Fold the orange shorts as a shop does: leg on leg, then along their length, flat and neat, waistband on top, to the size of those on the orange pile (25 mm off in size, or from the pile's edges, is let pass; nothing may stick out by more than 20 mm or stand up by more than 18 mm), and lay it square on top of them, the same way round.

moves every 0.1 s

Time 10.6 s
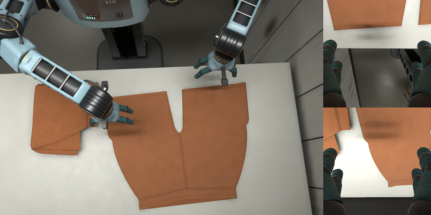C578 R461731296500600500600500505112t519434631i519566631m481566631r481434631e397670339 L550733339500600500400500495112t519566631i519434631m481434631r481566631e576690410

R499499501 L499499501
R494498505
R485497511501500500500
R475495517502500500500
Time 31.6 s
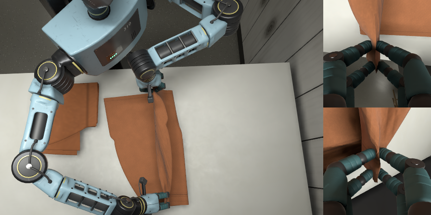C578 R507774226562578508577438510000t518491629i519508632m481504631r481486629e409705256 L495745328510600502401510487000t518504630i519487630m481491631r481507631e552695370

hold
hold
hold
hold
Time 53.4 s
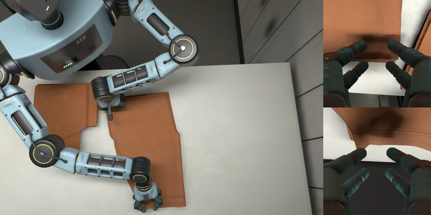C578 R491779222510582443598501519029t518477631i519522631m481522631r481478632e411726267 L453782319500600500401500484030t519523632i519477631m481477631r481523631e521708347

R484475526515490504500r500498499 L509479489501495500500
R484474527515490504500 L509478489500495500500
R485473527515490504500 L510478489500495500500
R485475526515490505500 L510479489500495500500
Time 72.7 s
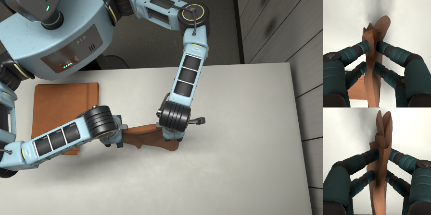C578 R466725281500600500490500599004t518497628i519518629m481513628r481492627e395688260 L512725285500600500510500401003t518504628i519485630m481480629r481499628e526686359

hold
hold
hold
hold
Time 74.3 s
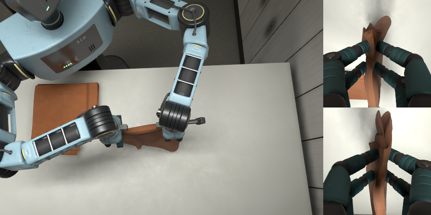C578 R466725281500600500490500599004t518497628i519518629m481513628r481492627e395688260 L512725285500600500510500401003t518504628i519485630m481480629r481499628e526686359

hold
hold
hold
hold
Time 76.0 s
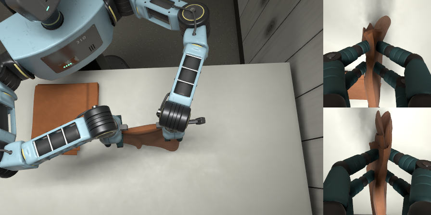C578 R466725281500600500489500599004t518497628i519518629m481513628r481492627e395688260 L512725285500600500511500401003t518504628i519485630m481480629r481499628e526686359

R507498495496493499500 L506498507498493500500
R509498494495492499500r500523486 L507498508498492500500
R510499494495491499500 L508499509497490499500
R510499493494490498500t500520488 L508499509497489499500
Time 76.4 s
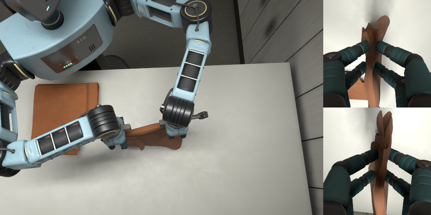C578 R469725279501600495481505598004t518497628i519517629m481513628r481491627e397687261 L514725288500600497520497402003t518504629i519485630m481480629r481499628e528686363

R511499492494489498500 L508498510497489499500
R512498492493488498500 L508498510497489499500
R514498491493487498500 L509498511496488499500
R515498491493487497500 L509498511496487499500
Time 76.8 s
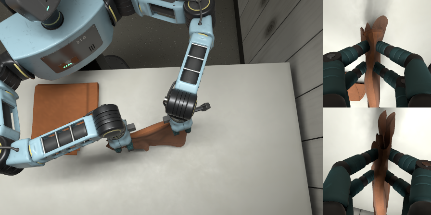C578 R473725276504599489468512594004t519497629i519517629m481513628r481491627e399687262 L517724290502600493532493406003t518504629i519485630m481480629r481499628e531686367

R516498490492486497500t500521488 L509498511496486499500
R517498490492486496500 L508498511496486498500
R517498490492485496500i500468483 L508498511497486498500
R518498490492485495500 L508498511497485498500
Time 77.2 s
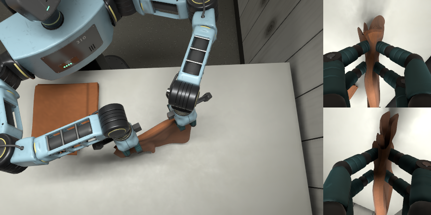C578 R479724272510598482454521586004t519497629i519518629m481512628r481491627e402686263 L521724294505599489547488412003t518504629i519485630m481480629r481499628e533687373

R519498490492485495500t499521487 L508498511496484498500
R520498490492484494500m500473484r500524485 L507498511496484497500e503496514
R521498490493484494500 L507498511496484497500
R522498490493484493500 L506498511497484497500
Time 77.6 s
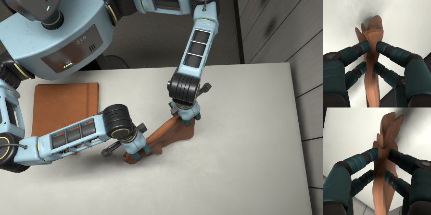C578 R486724269517596476443529576004t519497629i519517629m481512628r481491627e403687264 L523724297509599487560484421003t518504629i519485630m481480629r481499628e534686378

R522498490493484493500 L506498510497484497500
R523499490493483493500 L505498509497484496500
R523499490493483493500 L505498509497484496500
R524499491493483492500 L504498509497484496500
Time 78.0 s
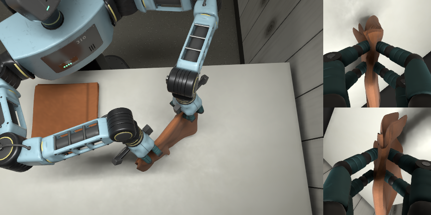C578 R495724266530592474431540560004t519497629i519517629m481512628r481491627e405688264 L526724300517598485574478436003t518504629i519485630m481480629r481499628e535685381

R524498491494484491500 L504498509497484496500
R524498492495484491500 L504498508497484496500
R524498492495484491500 L503498507497484496500
R525498492495484491500 L502498506498484496500
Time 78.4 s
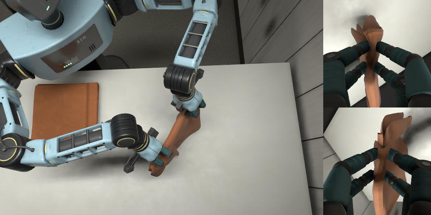C578 R504723263543587475425549544004t519497629i519517629m481512628r481491627e406690264 L528723303523596486583472451003t518504629i519485630m481480629r481499628e535685383

R525498493495484491500 L502498506498484496500
R524498494496484491500 L502498505499484495500
R523498495497485491500 L502498505499485495500
R523498495497485491500 L502498504499486495500
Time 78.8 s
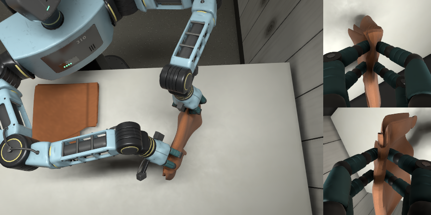C578 R513723261554582480424558528004t519497629i519517629m481512628r481491627e408693264 L529723304531595489589467468003t518504629i519485630m481480629r481499628e534684382

R523498495498486491500 L501498504499486496500
R522498496498486491500 L501498503499486496500
R521498496498487492500 L501498502499487496500
R520498497498487492500 L501498502499487496500
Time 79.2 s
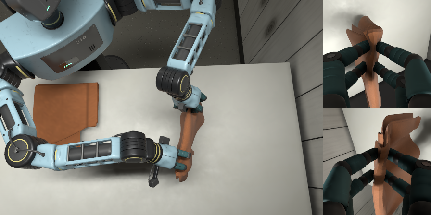C578 R521723260564576488425565515004t519497629i519517629m481512628r481491627e410697265 L530723305536593493591463482003t518504629i519485630m481480629r481498628e534683381

R520498497499488492500 L500499501499488496500
R519498498499488492500 L500499501499489496500
R517498498500489493500 L500499501500490497500
R515499498500490493500 L500498501500490497500e495494492
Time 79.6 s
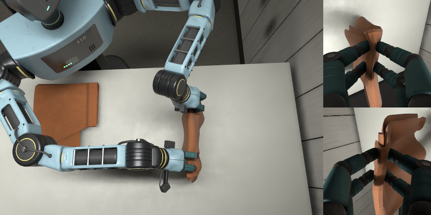C578 R528723259570571496429570504003t519497629i519517629m481512628r481491627e414700267 L531722305541591497591459495002t518504629i519485630m481480629r481498628e533682378

R514498499500491494500 L500498501500491497500
R512499499500493495500 L499498500500492497500e494491494
R508498500500495496500
L499499501500497499500
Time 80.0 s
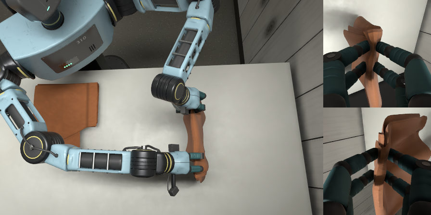C578 R533722259574567503433574499003t519497629i519517629m481512628r481491627e418702269 L531722305543590501590457503002t518504629i519485630m481480629r481498628e531679377

hold
hold
hold
hold
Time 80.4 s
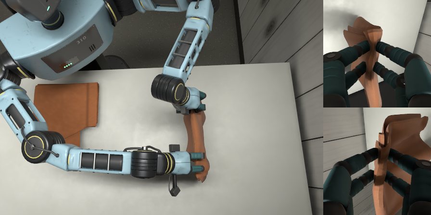C578 R533722259575566504434575498003t519497629i519517629m481512628r481491627e418702269 L532722305544590502590456504002t518504629i519485630m481480629r481498628e531679377

hold
hold
hold
hold
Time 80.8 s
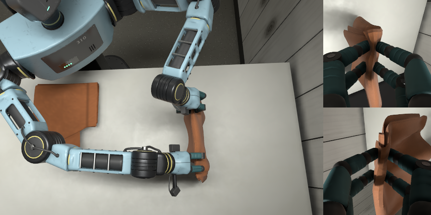C578 R533722259575566504434575498003t519497629i519517629m481512628r481491627e418702269 L532722305544590502590456504002t518504629i519485630m481480629r481498628e531679377

hold
hold
hold
hold
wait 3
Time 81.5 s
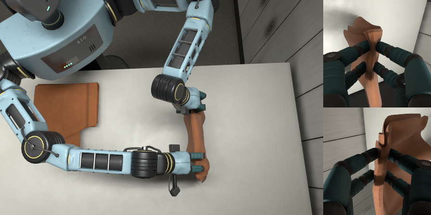C578 R533722259575566504434575498003t519497629i519517629m481512628r481491627e418702269 L532722305544590502590456504002t518504629i519485630m481480629r481498628e531679377

hold
hold
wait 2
B495496500
B484489500
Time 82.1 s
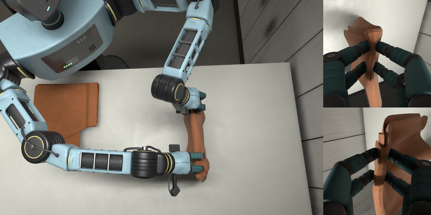C578 R533723259575567504433575498003t519497629i519517629m481512628r481491627e417702269 L531723305543590502590457504002t518504629i519485630m481480629r481498628e531679377

B470480500
R491495502499500499500 B459473500
B452468500
B451466500
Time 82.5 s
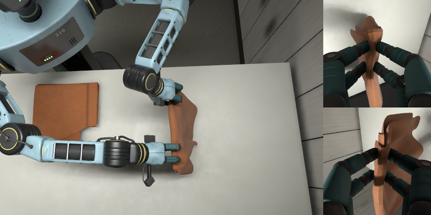C578 R515722265575566504434575498003t519497629i519517629m481512628r481491627e399702275 L513722312544590502590456504002t518504629i519485630m481480629r481498628e513679383

L500500500 B454469500
B462474500
B473482499
Rm500474485 B487491499
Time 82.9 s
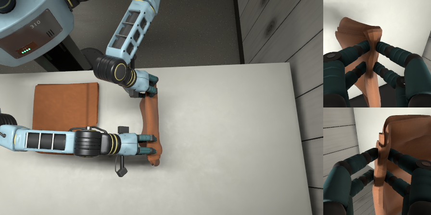C578 R495722272575566503434575498003t519497629i519517629m481512628r481491627e382702282 L493722318544590502590456504002t518504629i519485630m481480629r481498628e495679389

hold
B500500500
hold
B498498501
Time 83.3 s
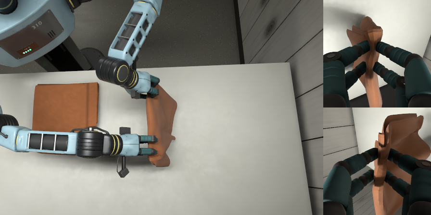C578 R497723272575567504434575498003t519497629i519517629m481512628r481491627e380702282 L495723318543590502590457504002t518504629i519485630m481480629r481498628e494679389

B496497500
B495497500
B495497500
R500500500r500525485 B494496500
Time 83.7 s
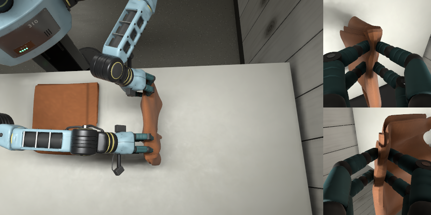C578 R493722273575566503434575498003t519497629i519517629m481512628r481491627e378702283 L492722319544590502590456504002t518504629i519485630m481480629r481498628e492679390

B494495500
B493495500
B493495500
Rt499522486 B492495500
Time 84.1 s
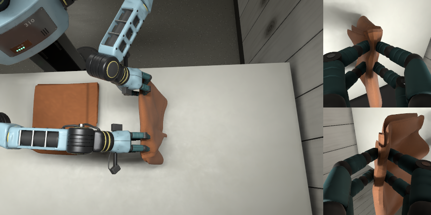C578 R490722274575566504434575498003t519497629i519517629m481512628r481491628e375702284 L488722320544590502590456504002t518504629i519485630m481480629r481498628e489679391

B492495500
B491494500
B491494500
B491494500
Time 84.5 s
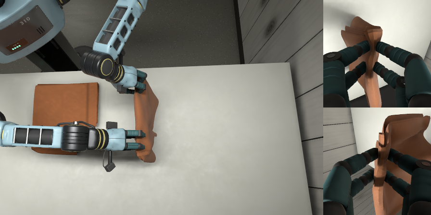C578 R486722275575566504434575498003t519497629i519517629m481512628r481491628e371702285 L484722321543590502590456504002t518504629i519485630m481480629r481498628e485679393

B491494500
B490493500
B490493500
B491494500
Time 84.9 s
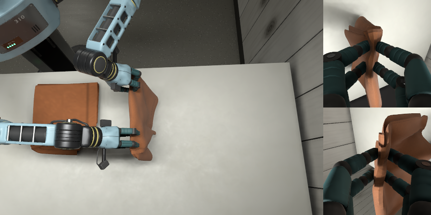C578 R482722277575566504434575498003t519497629i519517629m481512628r481491628e367702287 L480722323544590502590456504002t518504629i519485630m481480629r481498628e480679394

B491494500
B491494500
B491494500
B492494500
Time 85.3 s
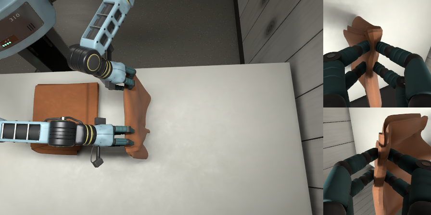C578 R478722278575566504434575498003t519497629i519517629m481512628r481491628e363702288 L476722324543590502590456504002t518504629i519485630m481480629r481498628e476679396

B492494500
B492495500
B493496500
B494496500
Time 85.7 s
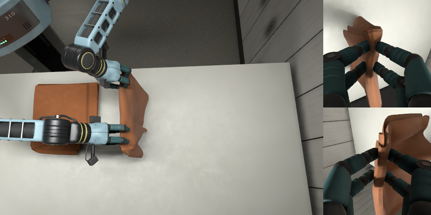C578 R474722280575566504434575498003t519497629i519517629m481512628r481491628e359702290 L472722326544590502590456504002t518504629i519485630m481480629r481498628e472679397

B494496500
B495496500
B496497500
B496498500
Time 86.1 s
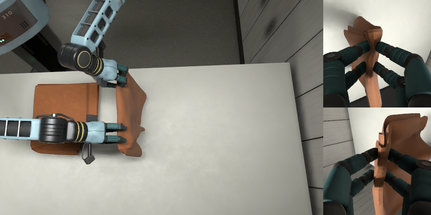C578 R472722280575566504434575498003t519497629i519517629m481512628r481491628e357702290 L470722326544590502590456504002t518504629i519485630m481480629r481498628e470679398

B497498500
hold
B499499500
hold
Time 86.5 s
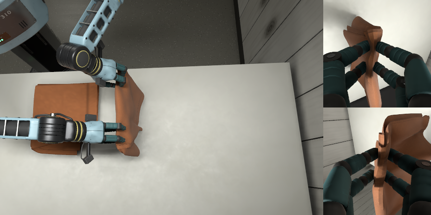C578 R471722280575566504434575498003t519497629i519517629m481512628r481491628e356702291 L469722327543590502590457504002t518504629i519485630m481480629r481498628e469679398

hold
hold
hold
hold
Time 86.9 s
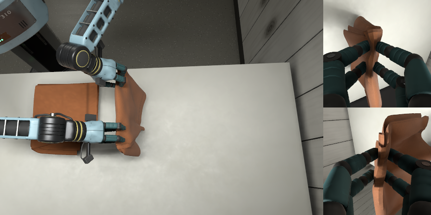C578 R471722281575566503434575498003t519497629i519517629m481512628r481491628e355702291 L469722327543590502590456504002t518504629i519485630m481480629r481498628e469679398

R498499501
R498499501
hold
hold
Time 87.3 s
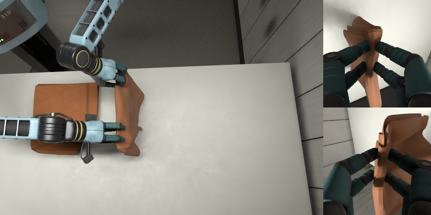C578 R471722281575566503434575498003t519497629i519517629m481512628r481491628e355702291 L469722327543590502590456504002t518504629i519485630m481480629r481498628e469679398

hold
hold
hold
hold
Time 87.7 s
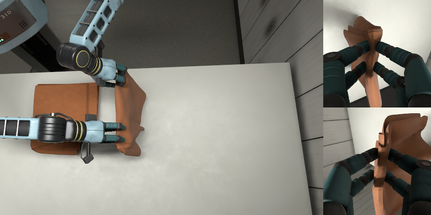C578 R471722281575566503434575498003t519497629i519517629m481512628r481491628e355702291 L469722327543590502590457504002t518504629i519485630m481480629r481498628e469679398

hold
hold
R498499501
hold
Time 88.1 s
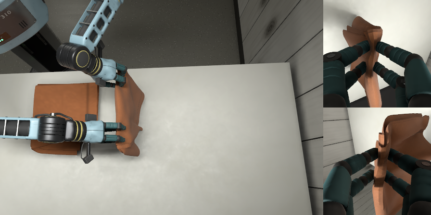C578 R471722281575566503434575498003t519497629i519517629m481512628r481491628e355702291 L469722327543590502590457504002t518504629i519485630m481480629r481498628e469679398

hold
hold
hold
hold
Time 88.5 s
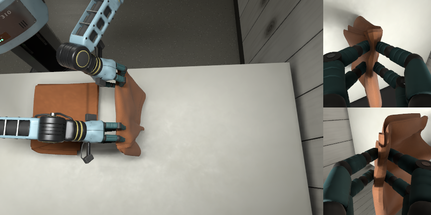C578 R471722281575566503434575498003t519497629i519517629m481512628r481491628e355702291 L469722327543590502590457504002t518504629i519485630m481480629r481498628e469679398

hold
hold
hold
hold
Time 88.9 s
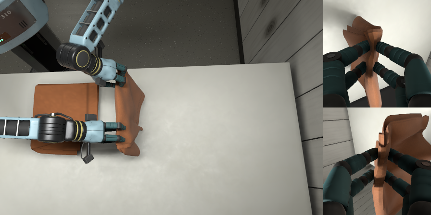C578 R471722281575566503434575498003t519497629i519517629m481512628r481491628e355702291 L469722327543590502590457504002t518504629i519485630m481480629r481498628e469679398

hold
hold
hold
hold
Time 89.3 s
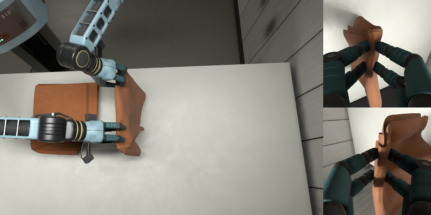C578 R471722281575566503434575498003t519497629i519517629m481512628r481491628e355702291 L469722327543590502590457504002t518504629i519485630m481480629r481498628e469679398

hold
hold
hold
hold
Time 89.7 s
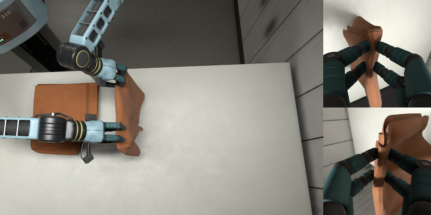C578 R471722281575566503434575498003t519497629i519517629m481512628r481491628e355702291 L469722327543590502590457504002t518504629i519485630m481480629r481498628e469679398

hold
hold
hold
hold
hold
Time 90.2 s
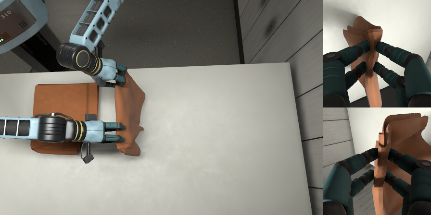C578 R471722281575566503434575498003t519497629i519517629m481512628r481491628e355702291 L469722327543590502590457504002t518504629i519485630m481480629r481498628e469679398

hold
hold
hold
hold
